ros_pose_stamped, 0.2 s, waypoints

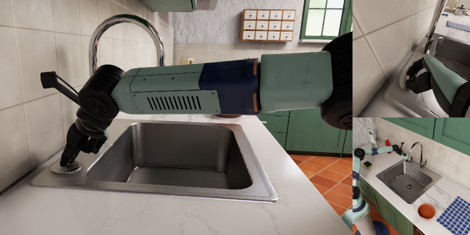R 775 18 939, 50 7 -86, 15 -99 0, 13, tips 16 32 124, 24 60 125, 7 60 125, -9 40 59, -21 40 53. Camera 483 562 1187, 8 -96 -25, -100 -9 2
pose: {position: {x: 0.7755, y: 0.0185, z: 0.9389}, orientation: {x: -0.963, y: -0.071, z: -0.259, w: 0.019}}
gripper: {position: 0.0129}
thumb: {thumb_x: 0.0158, thumb_y: 0.0323, thumb_z: 0.1240}
index: {index_x: 0.0242, index_y: 0.0603, index_z: 0.1250}
middle: {middle_x: 0.0067, middle_y: 0.0600, middle_z: 0.1248}
ring: {ring_x: -0.0094, ring_y: 0.0401, ring_z: 0.0586}
little: {little_x: -0.0210, little_y: 0.0400, little_z: 0.0531}

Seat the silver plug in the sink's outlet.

pose: {position: {x: 0.7726, y: 0.0171, z: 0.9559}, orientation: {x: -0.963, y: -0.071, z: -0.259, w: 0.019}}
gripper: {position: 0.0000}
thumb: {thumb_x: 0.0166, thumb_y: 0.0486, thumb_z: 0.1189}
index: {index_x: 0.0225, index_y: 0.0520, index_z: 0.1223}
middle: {middle_x: 0.0062, middle_y: 0.0526, middle_z: 0.1214}
ring: {ring_x: -0.0104, ring_y: 0.0411, ring_z: 0.0566}
little: {little_x: -0.0210, little_y: 0.0410, little_z: 0.0511}
